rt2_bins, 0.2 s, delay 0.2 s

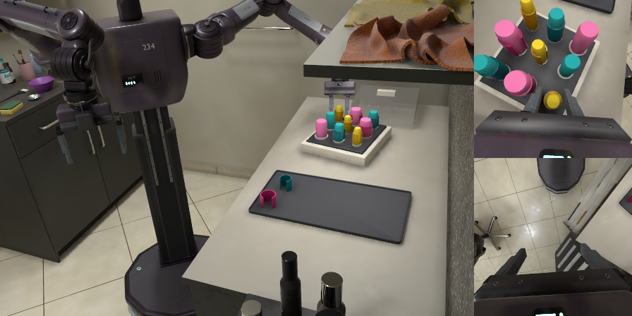R 539 -133 328, 0 0 -100, 0 100 0, 110. L 95 685 82, 43 -22 -88, -46 -89 0, 43. Base. Camera 1476 4 780, -85 17 -49, 24 97 -9

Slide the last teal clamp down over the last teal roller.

0 128 128 128 128 128 128 0 128 128 146 128 128 128 156 128 128 128
